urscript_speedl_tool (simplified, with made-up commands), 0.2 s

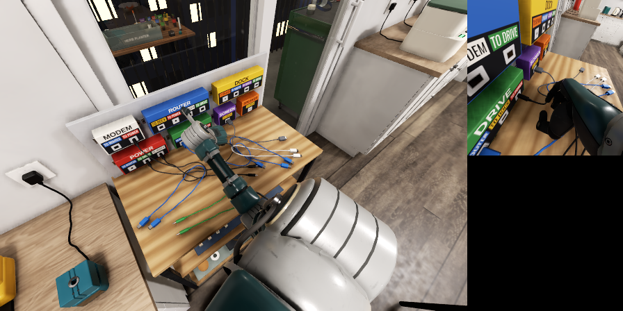R -92 594 552, -27 90 34, 80 2 59, 10, tips 18 30 107, 18 65 107, 6 43 74, -10 40 66, -21 39 60. Base. Head -52 52. Camera 672, 0 79 62, 100 0 0

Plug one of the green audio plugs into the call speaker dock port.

speedl(in_tool([-0.118, -0.099, -0.094, 0.30, 0.00, -0.59]), a=5)
rq_move(230)
set_thumb([0.000, 0.000, 0.000])
set_index([0.000, 0.000, 0.000])
set_middle([0.000, 0.000, 0.000])
set_ring([0.000, 0.000, 0.000])
set_little([0.000, 0.000, 0.000])
set_base([0.000, 0.000, 0.00])
set_head([0.00, 0.00])
